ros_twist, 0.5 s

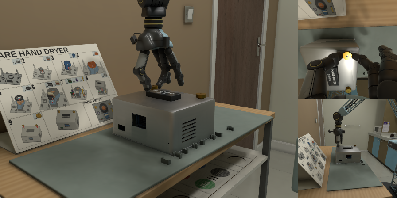R 757 -49 147, 0 0 -100, 2 -100 0, 24, tips 0 -25 174, 30 99 175, 0 22 177, -30 99 175. Camera 12 625 339, 73 -64 -24, -66 -75 -1

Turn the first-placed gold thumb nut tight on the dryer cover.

twist: {linear: {x: -0.004, y: -0.001, z: 0.022}, angular: {x: 0.00, y: 0.00, z: 0.01}}
gripper: {position: 0.032}
thumb: {thumb_x: 0.000, thumb_y: -0.010, thumb_z: 0.000}
index: {index_x: 0.000, index_y: 0.000, index_z: 0.000}
middle: {middle_x: 0.000, middle_y: 0.010, middle_z: 0.001}
ring: {ring_x: 0.000, ring_y: 0.000, ring_z: 0.000}
